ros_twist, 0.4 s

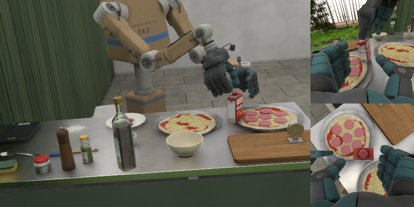R 702 -77 182, 44 8 -90, 14 -99 -3, 98, tips 0 -64 180, 43 61 183, 14 61 183, -14 61 183, -43 61 183. L 667 58 120, 51 -86 -7, -86 -50 -13, 77, tips 0 54 180, 43 -49 184, 14 -49 184, -14 -49 184, -43 -49 184. Camera 1755 -1454 741, -71 62 -34, 68 73 -10

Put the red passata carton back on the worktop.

right_twist: {linear: {x: -0.005, y: -0.010, z: -0.014}, angular: {x: -0.03, y: -0.14, z: 0.03}}
right_gripper: {position: 0.099}
right_thumb: {thumb_x: 0.000, thumb_y: 0.000, thumb_z: 0.000}
right_index: {index_x: 0.000, index_y: 0.000, index_z: 0.000}
right_middle: {middle_x: 0.000, middle_y: 0.000, middle_z: 0.000}
right_ring: {ring_x: 0.000, ring_y: 0.000, ring_z: 0.000}
right_little: {little_x: 0.000, little_y: 0.000, little_z: 0.000}
left_twist: {linear: {x: -0.001, y: 0.000, z: 0.000}, angular: {x: 0.00, y: 0.00, z: 0.00}}
left_gripper: {position: 0.077}
left_thumb: {thumb_x: 0.000, thumb_y: 0.000, thumb_z: 0.000}
left_index: {index_x: 0.000, index_y: 0.000, index_z: 0.000}
left_middle: {middle_x: 0.000, middle_y: 0.000, middle_z: 0.000}
left_ring: {ring_x: 0.000, ring_y: 0.000, ring_z: 0.000}
left_little: {little_x: 0.000, little_y: 0.000, little_z: 0.000}
